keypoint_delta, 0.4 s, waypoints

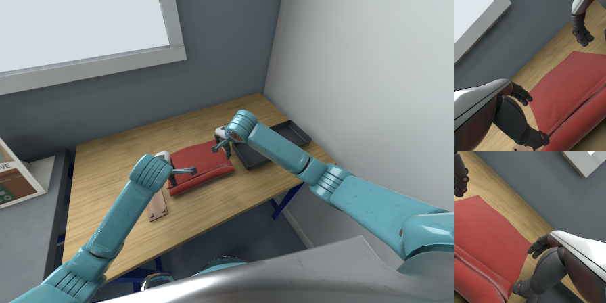R -14 495 404, 1 100 -3, -42 3 91, 64, tips 15 7 124, 21 86 126, 4 86 125. L -198 496 295, -1 100 6, 42 6 -91, 71, tips 15 -3 124, 21 -89 125, 4 -90 125. Base. Head -12 52. Camera 1408, 0 78 62, 100 0 0

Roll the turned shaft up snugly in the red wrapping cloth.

R534475544493505516497495508t500500500i500500500m500500500 L581503449484509572487465554t500499500i500500500m500500500 B500500500
